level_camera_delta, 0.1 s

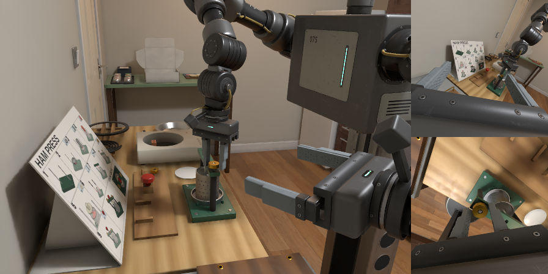R 30 359 793, 0 100 0, -85 0 53, 37. L 105 185 394, -70 7 71, 71 -9 70, 110. Camera 1364, 1 34 94, 100 -2 0

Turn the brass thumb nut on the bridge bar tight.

R499500500500440500500 L499500500
